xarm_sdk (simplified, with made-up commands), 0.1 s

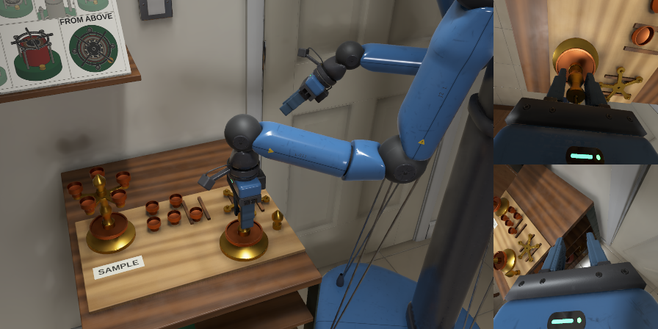R 372 -200 158, 71 4 -71, -16 -96 -21, 42. L 463 202 96, 0 0 -100, 39 -92 0, 36. Base. Camera 391 1034 845, 6 -81 -59, -100 -8 0
right.set_servo_cartesian([372.1, -200.3, 157.7, -163.3, -42.4, -20.8])
right.set_gripper_position(376)
left.set_servo_cartesian([462.5, 201.8, 96.0, 180.0, 0.2, 23.1])
left.set_gripper_position(326)
base.move(0.0, 0.0, 0.0)

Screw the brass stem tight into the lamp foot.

right.set_servo_cartesian([372.2, -200.3, 157.7, -163.3, -42.4, -20.8])
left.set_servo_cartesian([462.6, 201.9, 96.0, 180.0, 0.2, 48.6])
base.move(0.0, 0.1, 0.0)
